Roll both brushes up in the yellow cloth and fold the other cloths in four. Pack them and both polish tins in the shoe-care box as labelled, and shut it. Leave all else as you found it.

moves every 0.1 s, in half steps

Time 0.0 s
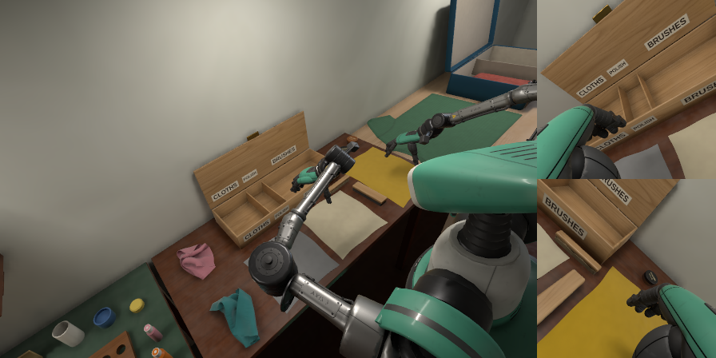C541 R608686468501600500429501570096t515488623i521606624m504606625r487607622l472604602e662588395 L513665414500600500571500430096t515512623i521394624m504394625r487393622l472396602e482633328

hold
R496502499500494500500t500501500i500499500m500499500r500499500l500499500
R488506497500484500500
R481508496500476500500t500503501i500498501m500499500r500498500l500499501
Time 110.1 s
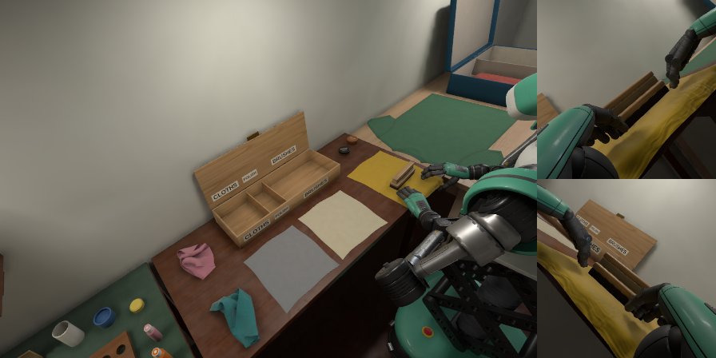C541 R649729471440577522428436526083t515498625i521597625m504596625r487597622l473595607e754648468 L614728446493577564508564424084t515502624i521404625m504404625r487403622l472403606e559683340

R497496505t500501499i500497500m500497500r500497500 L497496505t500497500i500503500r500506500l500504502
Rt500503500i500497500m500499500r500494500l499498501 L498496502t500491501i500505500m500502500r500507500l500505502
R502496500t500496499i500502499m500499500r500499500l499500500 L499496496t500497500m500504500r500502500l500503501
R504494499t500503500i500498500m500495500r500495500l500497501 L499494496t500496500i500503500m500502500r500504500l500503501
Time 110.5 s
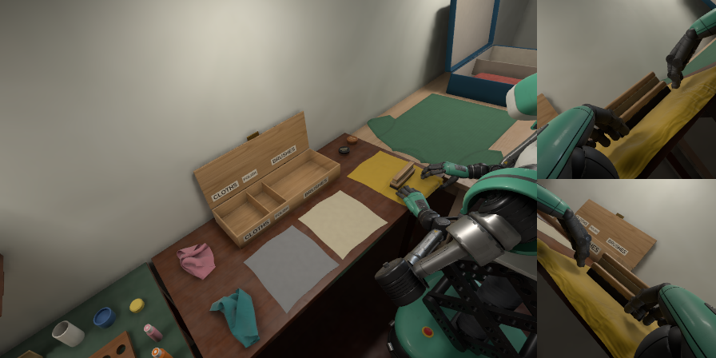C541 R649728472440577522428436526079t515500625i521595625m504594625r487593622l472594608e754648468 L613727446493577564508564424074t515497625i521409625m504407625r487408622l472408608e559683340

R504492499i500496500r500496500l500496501 L499494496t500502499m500501500r500500499l500502501
R504494499i500494500m500495500l500495501 L499494496t500497500i500505500m500505500r500504500l500504501
R504494499t500504500i500496500m500495500r500495500l500497500 L499494496t500496500i500505500r500505500l501504501
R504494499t500505500i500496500m500495500r500495500l500499499 L499494496t500495500i500505500m500506500l500505500
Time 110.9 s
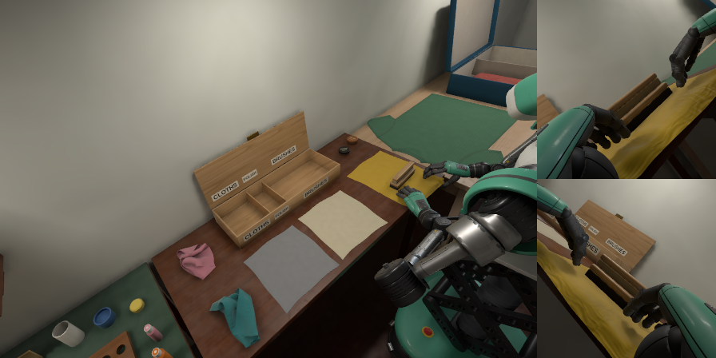C541 R650727472440577522428436526070t515504625i521589625m504588625r487588622l473585610e755647467 L613726445493577564508564424068t515495624i521413625m504411625r487411622l472412609e559682339

R504494499t500504500i500495500m500495500r500495500l499501499 L499496496t500496500i500505500m500505500r500505500l500504500
R504496499t500505500m500495500r500495500l499502499 L499496494t500501500i500505500m500505500r500505500l500504500
R504496499i500495500m500495500r500495500l499503498 L501494494i500505500m500505500r500505500l500504500
R506496499t500505500i500495500m500495500r500495500l499503498 L501494494i500505500m500505500r500505500l500504500
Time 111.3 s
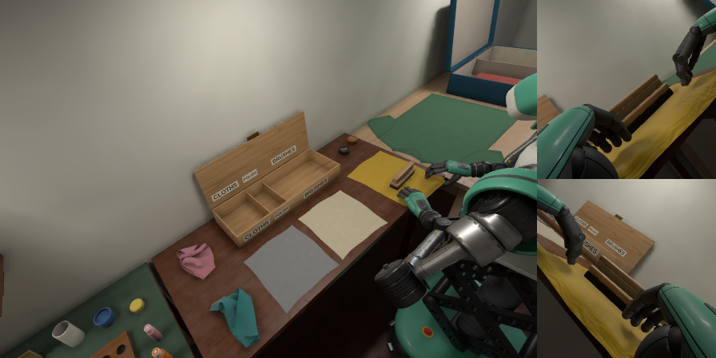C541 R651726471440577522428436526057t515510625i521583625m504581625r487581622l473582611e756646466 L613725444493577564508564424061t515494624i521419625m504417625r487419622l472418609e558682338

R507496497i500495500m500495500r500495500l499508498 L501496494i500505500m500505500r500505500l500504500
R505496497t500505500i500495500m500495500r500495500 L501496494i500505500m500505500r500505500l500504500
R505496497t500504500i500495500m500495500r500495500 L501496494i500505500m500505500r500505500l500504500
R505494497t500506500i500495500m500495500r500495500 L499496494i500505500m500505500r500505500l500505500
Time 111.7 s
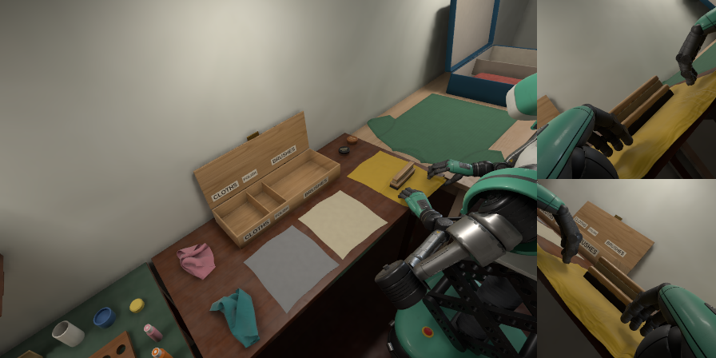C541 R652725471440577522428436526046t515515625i521577625m504575625r487575622l472590609e757645465 L613724443493577564508564424055t515495625i521426625m504424625r487425622l472423609e558681338

R507494497i500495500m500495500r500496500 L499496494i500505500m500505500r500505500l500504500
Rt500506500i500495500m500495500r500495500 L501494494i500505500m500505500r500505500l500505500
R504496499i500495500m500495500r500496500 L501496494i500504500m500505500r500505500l500504500
R505496497t500506500i500495500m500495500r500495500 L501496496i500504500m500505500r500505500l500505500
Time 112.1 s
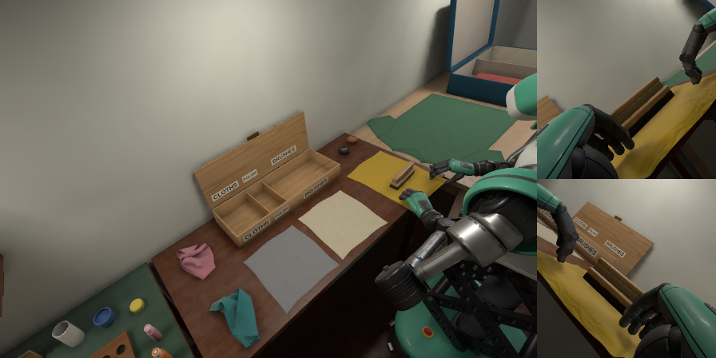C541 R653724471440577522428436526034t515521625i521570625m504569625r488569622l472590609e758644464 L613723442493577564508564424049t515495625i521431625m504430625r487431622l472429609e558681337

R505496497i500495500m500496500 L501496496i500504500m500505500r500504500l500504500
R504496499t500505500i500495500m500495500r500496500 L501496496t500495500i500501500m500501500r500505500l500505500
R504496499t500505500i500495500m500496500r500496500 L501496494t500488500i500504499m500501499r500504500l500504500
R504496499t500505500i500494500m500495500r500495500 L501496494t500495500i500504500m500504500r500504500l500503500e496494501
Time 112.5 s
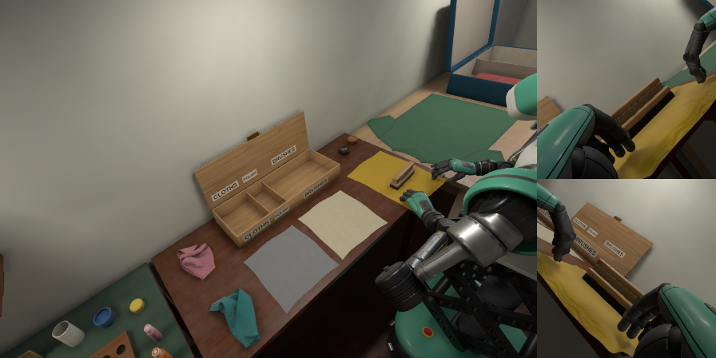C541 R654723470440577522428436526022t515527625i521564626m504564625r488564622l472590609e759643463 L614722441493577564508564424039t515488625i521435625m504433625r487436622l472434609e558680336

R505496497t500505500i500495500m500496500r500495500 L499494496t500493500i500504500r500504500l501504500
R505494497t500505500i500495500m500495500r500495500 L499494496t500491500i500503501m500505501r500505500l501505500
R505494497t500505500i500495500m500496500r500496500 L501494496t500486500i500504500m500505500r500505500l500505500
R504494499t499505500i501495500m500495500r500496500 L501496496t500492500i500505500m500505500r500505500l500505500
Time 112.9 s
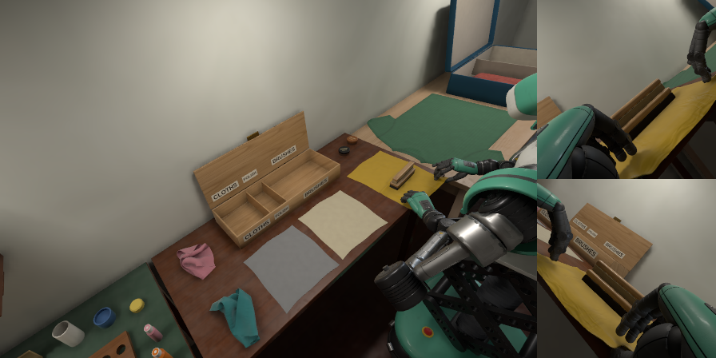C541 R655722470440577522428436526010t516532625i521558626m504558625r488559622l472590609e760642462 L614721440493577564508564424022t515477625i521440626m504439625r487442622l472440609e557679336

Rt499505500i500494500m500495500r500494500 L499496496t500493500i500506500m500506500r500506500l500505500
R502498500t500505500i500494500m500495500r500494500 Lt500493500i500505500m500505500r500506500l500505500
R502498498t500501500i500494500m500495500r500494500 L500498498i500506500m500505500r500506500l500505500
Ri500493499m500495500r500494500 Lt500493500i500506500m500506500r500506500l500505500
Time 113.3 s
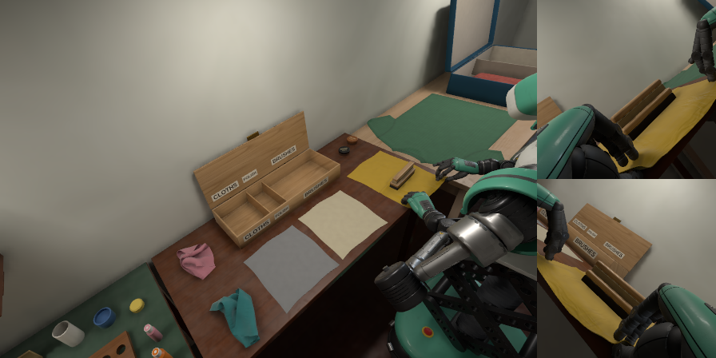C541 R655722470440577522428436526001t515536625i521552626m504552626r488552622l472590609e761642461 L614721440493577564508564424009t515470625i521446626m504445626r487449622l472446609e557679335

Ri500494498m500495499r500494500 Lt500493500i500506500m500505500r500505500l500505500
Rt500504499i500497499m500499499 Lt500493500i500506499m500506500l500505500
Rt501513496i499494498m500498498 Lt499493500m500505500
R500498500t502521492i499491496m500497498 L500498500t500495499i500501500m500501500
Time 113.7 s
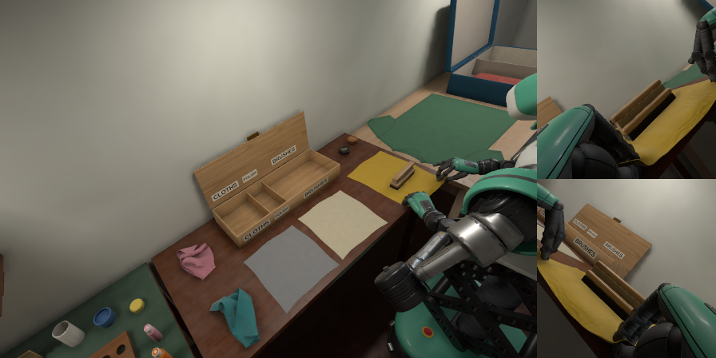C541 R655722470440577522428436526000t515537625i521549625m504550625r488547622l472590609e761642461 L614721440493577564508564424000t516465625i521452625m504451626r487453622l472451609e557679335

Rt502522491i499488495m500496498l500499500 L500498500t500488496i500505498m500503498
Lt500488496
Rt502514495i498492497m500498499 Li499506498m500503499
Rt501508498i496495498l500499500
Rt501506499i497496499m500499500
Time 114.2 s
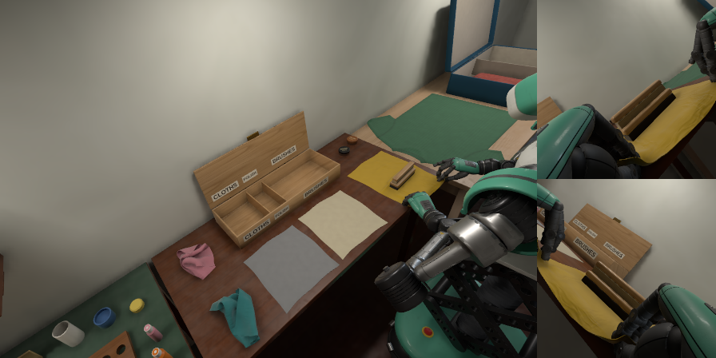C541 R655722469440577522428436526000t514539624i521549625m504550625r488547622l472588609e761642461 L614721439493577564508564424000t515464625i521451625m504454625r487453622l472451609e557679335

hold
Rt502507498i499495498l500499500
Rt502508498i499494498m501498499
hold
R499496504498500498500 L498496502496500499500
R499492504497498493500 L495494503492502500500
R496486507497498487500 L495488505488504499500
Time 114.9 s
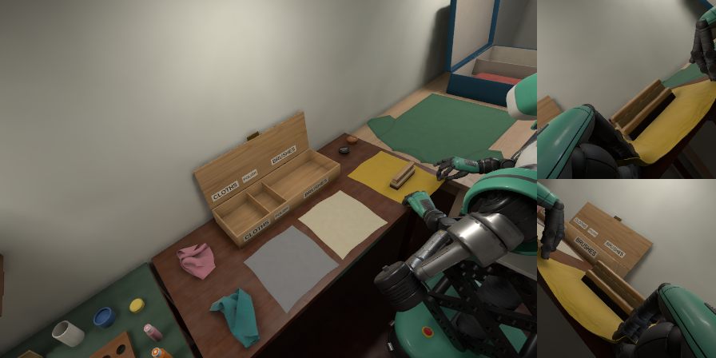C541 R655721470441578521427437526000t515538625i522549625m505550625r488547622l472587609e762641460 L614720439493578562509563423000t515464625i521451625m504454625r487453622l472451609e557678335

R496482507495496485500m500498499 L494484507484504498500
R496480507494496482500t501510497m500497499l500499500 L494482507480504497500t501488497
R496478507492496480500t502511496i499493497 L495482505478504499500t501487496i500507497
R494474507492496480500 L495480505478504499500t501486496
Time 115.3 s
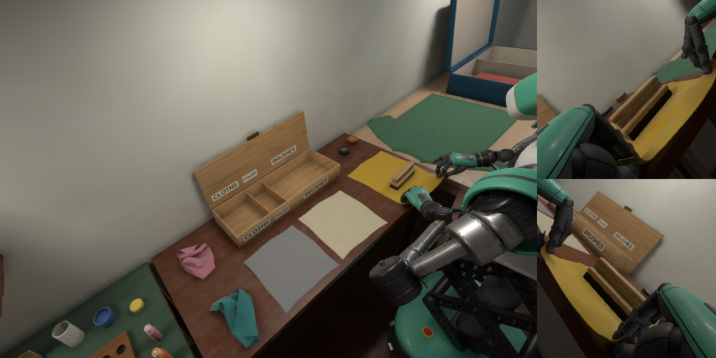C541 R655718471451586516419448527000t514539625i522549625m504549625r488547622l472586609e764637456 L613717440496586551507552415000t515463625i521451625m504453625r487453622l472452609e554675338

R494474507494496480500l500499500 L494480507478504499500
R492476506494496480500 L494482509480504499500
R492478508494496480500t501510497 L494482509480504499500i498508497
R491478510494496480500 L493482511480504499500
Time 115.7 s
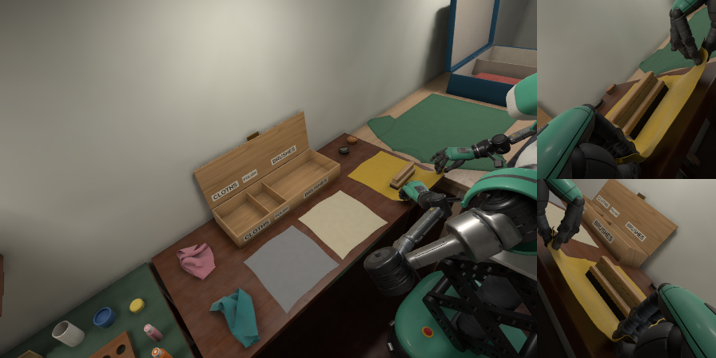C541 R654713473463592511411461526000t515539624i522550625m504549625r488547622l472585609e764634456 L611714442498592538505539408000t515462625i522450625m504453625r487453622l472452609e551671343

R489478512494498480500 L493482511480504499500
R487478513494498480500e478472526 L491482512480504499500e486472534
R486476515494496480500e478476526 L489482514478504499500e485468538
R483474519495496478500e478488526 L488480516476504499500
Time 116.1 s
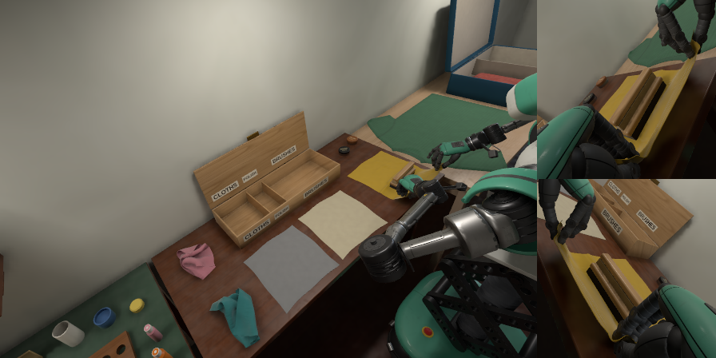C541 R652710475475596507407474525000t515540624i522550625m504550625r488547622l472585609e760628461 L610711443499596527503527404000t515462625i522450625m504453625r487453622l472452609e548665350

R481474522495498478500t501511497i498491497l500499500 L487480520476504499500t501485495i498510496m501504498
R481474522495498478500t502513495i498490496m500496498 L485480521477502501500t502483494i498511496
R481476522494498480500t502515495i498488496 L487480522477502501500t502480492i498512495m501505497
R480478524496500481500t502517493i498487494m500495497l500499500 L484482523480500499500t502478492i498513495m501506497
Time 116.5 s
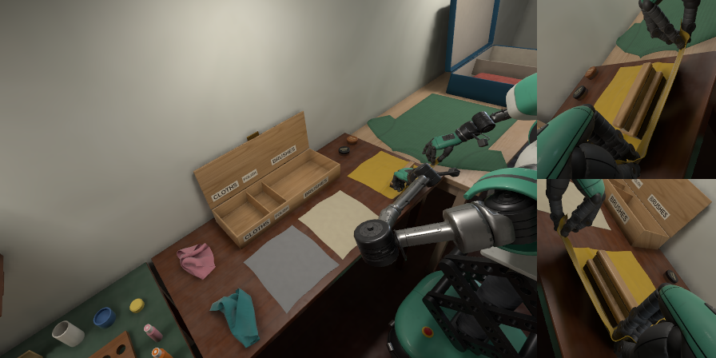C541 R648705479492600502403491524000t515541624i523551626m504550625r488547622l472584609e757636466 L607706447500600509501509400000t515462625i522451625m504453626r487453622l472452609e547660358

R477480528496502483500t502519492i497486494m500494497 L482484527482498500500t502476490i498514494
R474480531496504483500t501513495i496490496m500496498 L479486528484496500500
R474484531495504485500t500508497i496492497m500497499 L477486530484496500500m500507496
R474490531497504485500 L477490528484496500500
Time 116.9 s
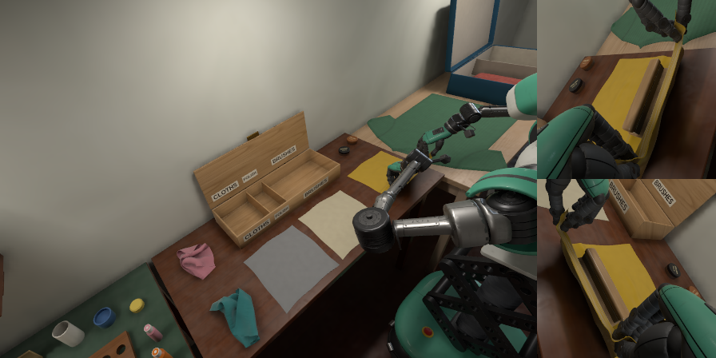C541 R644701485503600498403503526000t514541624i522551626m503549625r488547622l472583609e749658469 L603703453500600496503496400000t515462625i518450625m505452626r487453622l472452609e547657366

R477494530497504485500t502510497i498490496m501497499 L479494528485496501500
R477498530497504487500t502509497 L480500526488496499500
R477502528499504487500t502511496i498490496 L480504524488496499500
R478506526498504489500t502513495i498488495m500496498l500499500 L480506524490494500500
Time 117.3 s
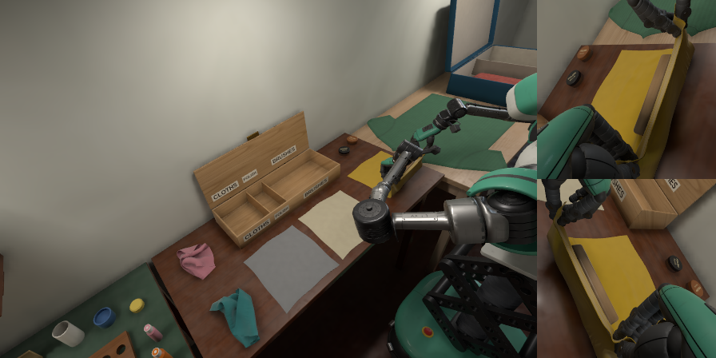C541 R639701491512599496405513528000t514541624i521551626m504549626r488547622l472583609e737667473 L599703458501599487505487401000t515461625i518450625m504453626r487453622l472452609e548656372

R478508526498506489500t502515494i498487495m500495497 L482506525489494502500
R480510526496506489500t503517493i498486494 L483506523490494500500e508490527
R485508519498504491500t503519492i499485494m501494497l500499500 L486504515492496500500
R494504509t504520491i500484493 L492504506
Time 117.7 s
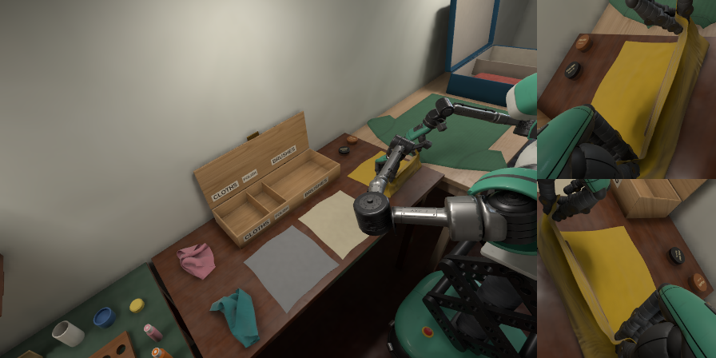C541 R635703495519598493407521531000t513541624i519551626m503549625r488547622l472582609e728671476 L596704462502598480509480402000t515461625i518450625m504453626r487453622l472452609e550654377

hold
Rl500499500
hold
hold
Rl500499500
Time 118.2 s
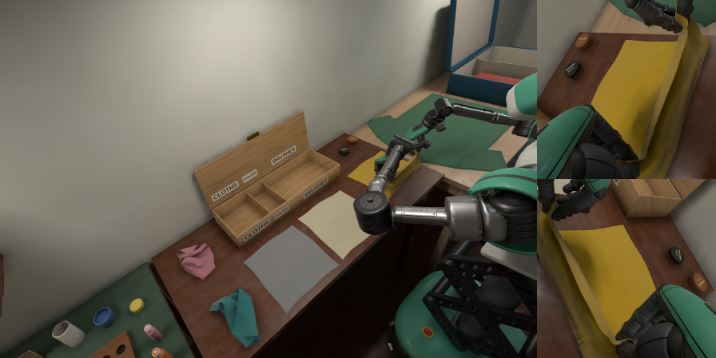C541 R635703495520598493407521531000t513541624i517551626m504549625r488547622l472581609e728671476 L596704462502598479509479403000t515461625i518450625m504453626r487453622l472452609e550654377

hold
hold
Rl501499500
hold
hold
Rl500499500
hold
hold
Rl500499500
hold
hold
Rl500499500
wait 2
Rl500499500
hold
R500500502500502500500 L498502500498498500500
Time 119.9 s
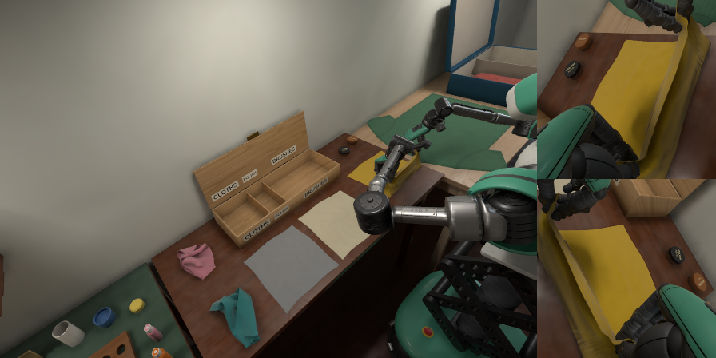C541 R635703495520598493407521531000t513541624i517551626m504548625r488547622l472577609e728671476 L596704462502598479509479403000t515461625i518450625m504453626r487453622l472452609e550654377

R497504505499504496500l500499500 L495504505494496501500
R491508510496506491500 L491508510490494500500
R488512516495508487500l500499500 L489512514486492499500
R485516519493508484500l500499500 L486514515484492498500
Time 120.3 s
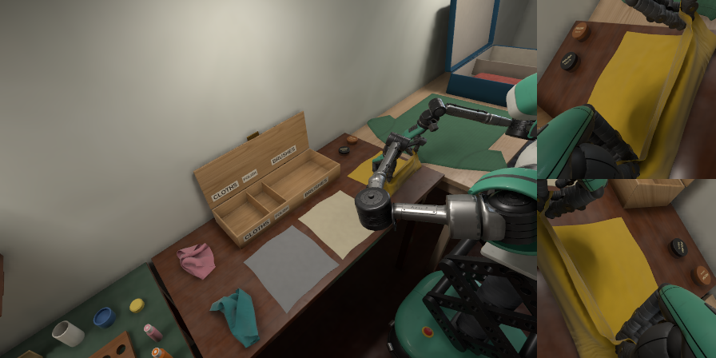C541 R633705498526596489411528535000t513541624i517551626m504548625r488547622l472576609e723672477 L594705464504596472513471405000t515461625i518450625m504453626r487453622l472452609e552654380

R486518517494508482500 L486514517482492498500
R486520515494508482500l500499500 L488516516480492497500
R489522514492508480500l500499500 L491520512478492497500
R491526512492506480500 L491522510478494497500
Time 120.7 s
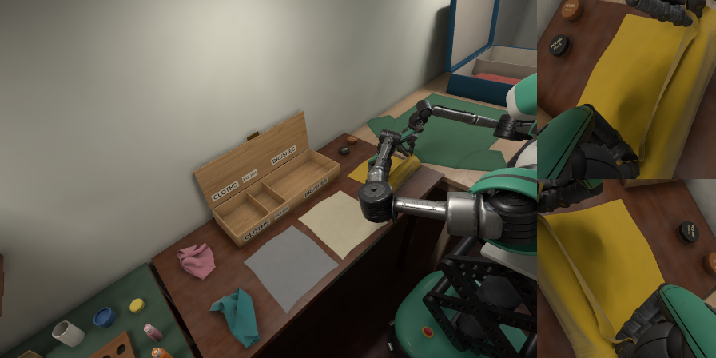C541 R631708500536592483416540537000t513541624i517552626m504549625r488547622l472575609e713673479 L592708467508592461516460410000t515461625i518450625m504453626r487453622l472452609e556655387

R493526511492506482500l500499500 L492520506480494497500
R496522507493504486500l500499500 L493516505484496498500
hold
R503508503l500499500 L496508499
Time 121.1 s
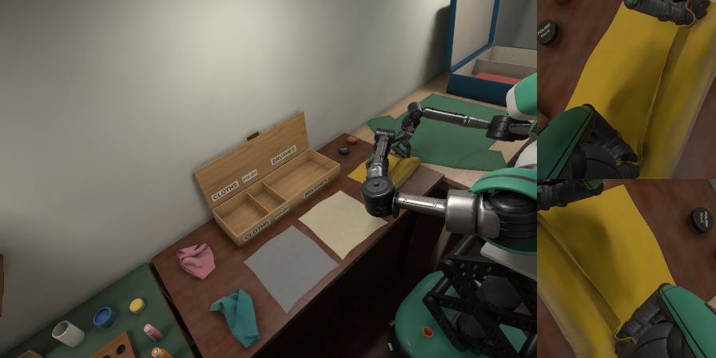C541 R629712501545587478422550537000t514540624i517551626m504548625r488547622l472574609e706673480 L592710468511587451518450415000t514462625i518450625m504453626r487453622l472452609e559655392

Rl500499500
hold
Rl500499500
R503504503t503519493i502486494m500496497r500501500l500497500 Lt503479492i501513495m501505497r500499500l500499500
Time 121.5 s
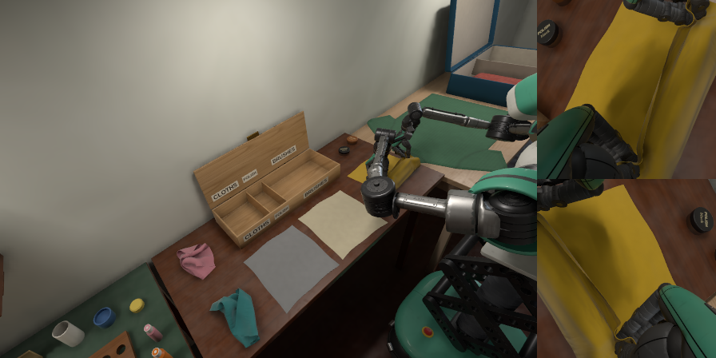C541 R629712501544587478422550537000t514540624i517551626m504548625r488547622l472573609e706673480 L592710468511587451518450415000t514462625i518450625m504453626r487453622l472451609e559655392

R502502500t502511497i503492498m500499499r500503500l500491501 L498504498t502486495i502507497m501502498r500498500l500497500
Rt502499500i503503500m500507500r500507500l500489500 L500502498t501498499i502494501m500493500r500490501l500492500
R500502498t501498501i502504500l500490500 L502502500t500500499i502493501m500492500r500496499l500493500
R498502498t501496500i501509500m501509500r500507500l501495499 L502502502500500502500t500500499i501491500m500491500r500493500l500493500
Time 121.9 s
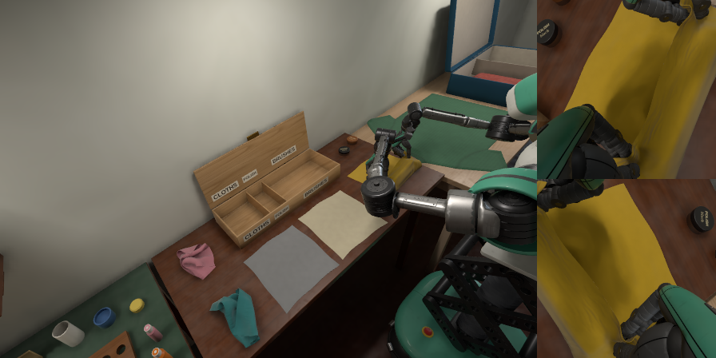C541 R629712501545587478422550538000t514538625i520551626m504554625r488553622l472561609e706673480 L592710468511587451518450415000t515462624i521448626m504446626r487447622l472444609e559655392

R496500499i501510500m500504500 L502502502t501502500i501490500m500495500r500496499
R496500501t500497500i501509499m500504500r500506500l500501500 L501502504t500503500i500493498m500496499r500494500l500495500
R493502503t500497500i500504499r500505500l500502500 L499502506t500504501i500495500m500497500r500495500l500496500
R493504505t500496500i500503500m500505500r500506500l500505500 L496504507t500505500i500497500m500495500r500494500l500494500
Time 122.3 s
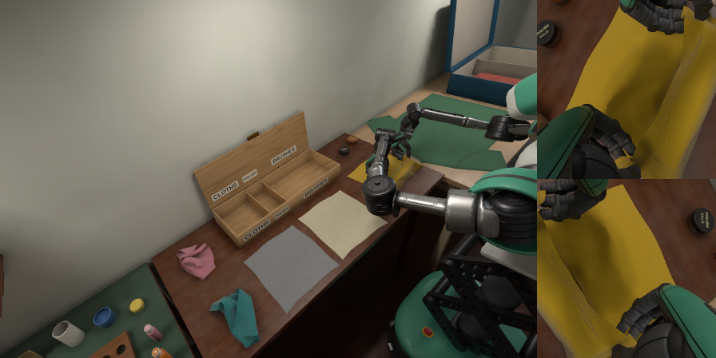C541 R629712501545587478422550538010t515535625i521561625m504559625r488559622l472561609e705673480 L592711469510587451518450415009t515465624i521440625m504441625r487441622l472440609e560655393

R493504505t500496500l500504500 L494504509i500497500
R492504506t500495500i500504500m500505500r500505500l500505500 L493504511t500506500i500496500m500495500r500495500l500494500
R492504506r500504500 L493504511t500504500
R494502507t500495500i500504500m500504500r500505500l500504500 L496504509t500505500i500496500m500496500r500495500l501495500
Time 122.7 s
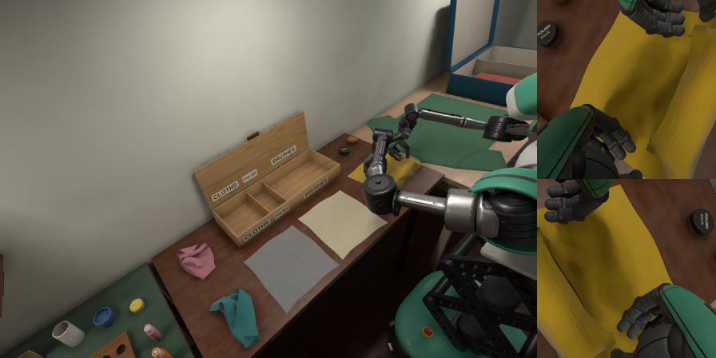C541 R627713503545587478422550537019t515530625i521564625m504564625r488565622l472567609e703673480 L591711471511587451518450415020t515470624i521436625m504436625r487435622l472433609e561655394

R494502507i500504500m500503500 L496502509i500497500m500497500
R494498507502500500500t500495500i500505500m500505500r500504500l500505500 L494498507502500500500t500505500i500495500m500495500r500495500l500496500
R496492507503500503500t500497500l500503500 L492494506504500501500t500503500m500497500r500497500l500498500
R498484508505500507500t500496500i500504500m500505500r500504500l500505500 L490486506510500502500t500505500i500495500m500495500r500496500l500496500
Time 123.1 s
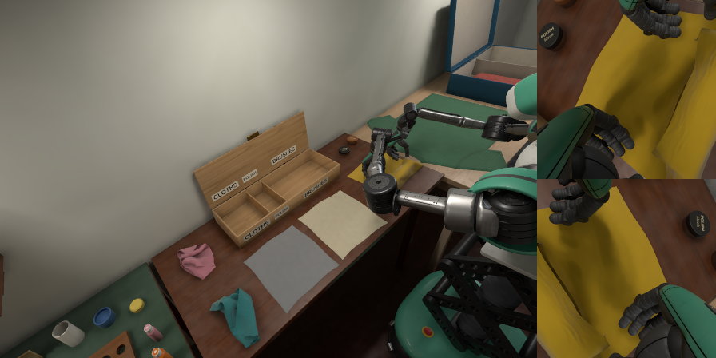C541 R626713504544588479421548538030t515525625i521570625m504569625r488569622l472572609e702673480 L589711473510587452519451415030t515475624i521430625m504431625r487430622l472429609e562655395

R500478508506500512500m500503500l500502500 L489478504514500503500t500503500i500497500m500497500r500498500l500498500
R503472507507500516500t500495500i500504500m500505500r500505500l500505500 L489472502516500504500t500505500i500496500m500495500r500495500l500495500
R505468507508500518500t500498500i500502500m500502500r500503500l500501500 L489470502518500504500t500502500i500498500m500498500r500498500l500498500
R504466509508500518500t500495500i500505500m500504500r500505500l500505500 L489468502520500503500t500505500i500495500m500495500r500495500l500494500
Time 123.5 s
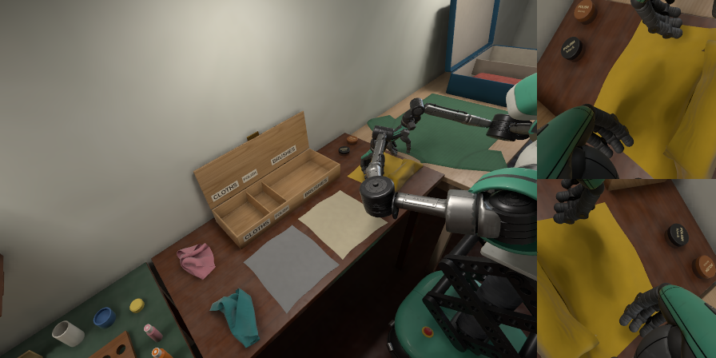C541 R626707506533593484416537540038t515521624i521573625m504574625r488574622l472575609e707672480 L587706474508593463520462409038t515479624i521426625m504426625r487426622l472425609e558654391

R504466509509500516500t500499500i500502500m500501500r500501500l500501500 L487470501519500504500t500501500i500499500m500499500r500499500l500498500
R503472507507500514500t500494500i500505500m500505500r500505500l500506500 L490474500518500504500t500506500i500495500m500495500r500495500l500495500e481488477
R503478505506500512500 L492478500514500503500l500496500
R503484503504500509500 L496486501508500500500
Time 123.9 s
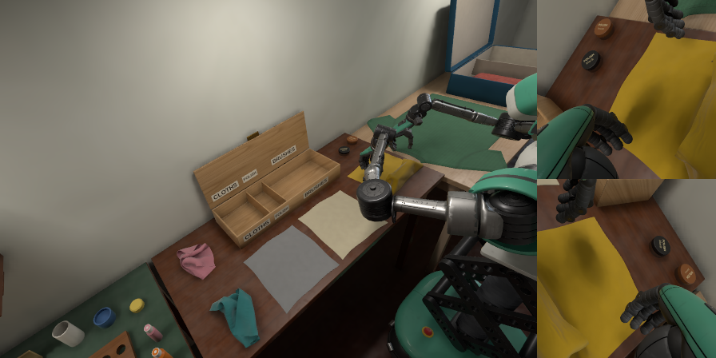C541 R626702508524596488413527542048t515515625i521578625m504579625r488579622l472581609e712672480 L585701475505596474520473406048t514485624i521422625m504421625r487421622l472419609e554652386

R502492502
L500498500
hold
hold
R497502503500502500500i500501500m500501500r500501500l500501500 L497502503502498500500i500499500m500499500r500499500
